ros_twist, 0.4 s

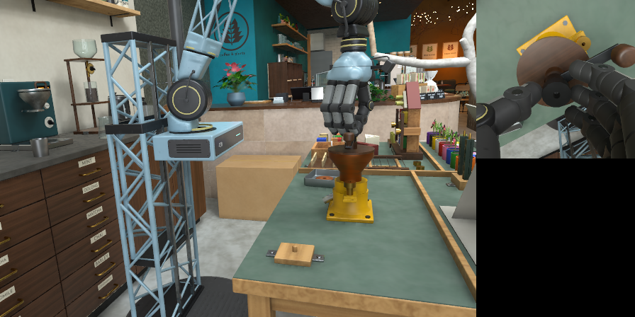R 568 -192 225, -2 -4 -100, -60 -80 4, 31, tips 0 -27 176, 30 23 178, 0 27 179, -30 23 178. Camera 544 -1109 349, -28 94 -21, 96 27 -6

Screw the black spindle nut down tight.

twist: {linear: {x: 0.001, y: -0.001, z: 0.001}, angular: {x: 0.00, y: 0.00, z: -0.23}}
gripper: {position: 0.014}
thumb: {thumb_x: 0.000, thumb_y: 0.046, thumb_z: -0.021}
index: {index_x: 0.000, index_y: -0.023, index_z: -0.007}
middle: {middle_x: 0.000, middle_y: -0.023, middle_z: -0.010}
ring: {ring_x: 0.000, ring_y: -0.024, ring_z: -0.007}
